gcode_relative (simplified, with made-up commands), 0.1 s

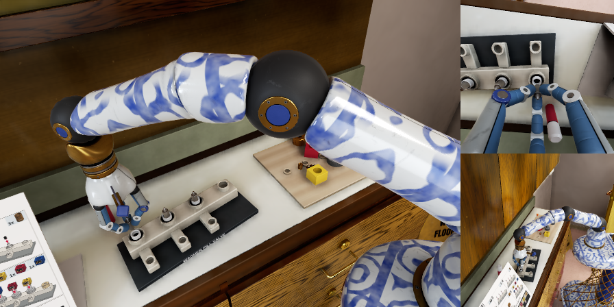R 637 218 102, 1 0 -100, 75 67 0, 8, tips 0 -12 146, 11 6 147, -11 6 146. Base. Camera 198 358 562, 53 -58 -62, -78 -61 -9

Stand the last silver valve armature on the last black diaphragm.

G91 G1 X-0.2 Y-0.3 Z-3.7 A0.0 B0.0 C0.0 S0.0
